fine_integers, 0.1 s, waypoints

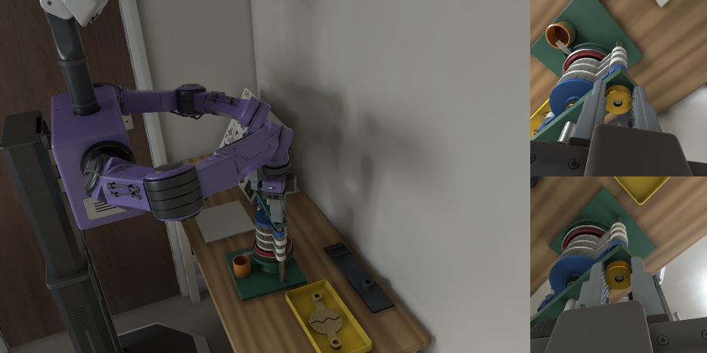R 439 -303 249, 0 0 -100, -57 -82 0, 27. L 446 -147 249, 0 0 -100, 82 58 0, 27. Base. Camera 94 -1236 974, 27 81 -52, 93 -36 -6
43876,-30330,24888,-29984,9296,3,2663,44641,-14669,24861,-14399,-27895,0,2669,0,0,0

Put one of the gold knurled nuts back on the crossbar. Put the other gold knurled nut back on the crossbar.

43885,-30299,24790,-30405,7786,52,1680,44749,-14685,24808,-12977,-28582,-6,1843,-15,1,-7
